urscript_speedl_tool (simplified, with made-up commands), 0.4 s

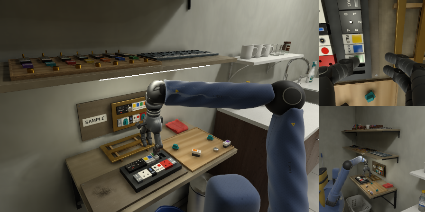R -27 522 769, -5 100 8, -51 -9 85, 51, tips 0 -38 177, 15 36 178, -15 36 178. Base. Camera 602, 1 38 93, 100 -2 0

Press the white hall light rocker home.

speedl(in_tool([0.001, -0.001, 0.037, 0.00, 0.00, 0.00]), a=5)
rq_move(169)
set_thumb([0.000, 0.000, 0.000])
set_index([0.000, 0.000, 0.000])
set_middle([0.000, 0.000, 0.000])
set_base([0.000, 0.000, 0.000])
